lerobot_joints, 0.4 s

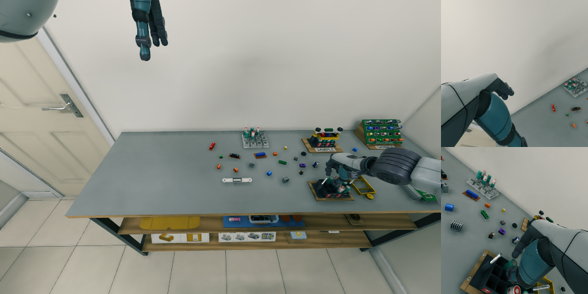R joints 58 89 -61 119 44 -43 50, 579 -492 75, 1 -7 -100, 100 0 1, 11, tips 22 36 153, 24 80 155, 9 54 84. L joints 111 42 -50 113 69 -111 57, 655 159 553, 0 0 -100, -100 0 0, 119, tips 21 14 152, 30 -130 154, 6 -130 154. Torso joints 495. Base. Camera 188 -1 645, 72 -1 -70, -2 -100 0
{"right_j1.pos": 57.9, "right_j2.pos": 88.5, "right_j3.pos": -61.0, "right_j4.pos": 118.9, "right_j5.pos": 43.6, "right_j6.pos": -43.0, "right_j7.pos": 50.4, "right_grip.pos": 9, "right_thumb_x.pos": 21.5, "right_thumb_y.pos": 35.9, "right_thumb_z.pos": 152.8, "right_index_x.pos": 23.8, "right_index_y.pos": 80.1, "right_index_z.pos": 154.6, "right_middle_x.pos": 8.6, "right_middle_y.pos": 54.4, "right_middle_z.pos": 83.7, "left_j1.pos": 110.9, "left_j2.pos": 42.1, "left_j3.pos": -50.0, "left_j4.pos": 113.1, "left_j5.pos": 69.1, "left_j6.pos": -111.4, "left_j7.pos": 57.3, "left_grip.pos": 100, "left_thumb_x.pos": 21.5, "left_thumb_y.pos": 13.6, "left_thumb_z.pos": 151.9, "left_index_x.pos": 29.9, "left_index_y.pos": -129.6, "left_index_z.pos": 153.6, "left_middle_x.pos": 5.8, "left_middle_y.pos": -130.1, "left_middle_z.pos": 154.5, "t1.pos": 495.2, "forward.pos": 0.0, "left.pos": 0.0, "turn_left.pos": 0.0}

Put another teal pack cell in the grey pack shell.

{"right_j1.pos": 59.9, "right_j2.pos": 89.0, "right_j3.pos": -58.3, "right_j4.pos": 120.1, "right_j5.pos": 48.8, "right_j6.pos": -46.0, "right_j7.pos": 46.2, "right_grip.pos": 12, "right_thumb_x.pos": 21.5, "right_thumb_y.pos": 32.5, "right_thumb_z.pos": 152.9, "right_index_x.pos": 22.5, "right_index_y.pos": 83.6, "right_index_z.pos": 154.7, "right_middle_x.pos": 8.6, "right_middle_y.pos": 53.4, "right_middle_z.pos": 91.7, "left_j1.pos": 110.8, "left_j2.pos": 42.1, "left_j3.pos": -50.0, "left_j4.pos": 113.0, "left_j5.pos": 69.1, "left_j6.pos": -111.3, "left_j7.pos": 57.2, "left_grip.pos": 100, "left_thumb_x.pos": 21.5, "left_thumb_y.pos": 13.6, "left_thumb_z.pos": 151.9, "left_index_x.pos": 29.9, "left_index_y.pos": -129.6, "left_index_z.pos": 153.6, "left_middle_x.pos": 5.8, "left_middle_y.pos": -130.1, "left_middle_z.pos": 154.5, "t1.pos": 495.2, "forward.pos": 0.0, "left.pos": 0.0, "turn_left.pos": 0.0}
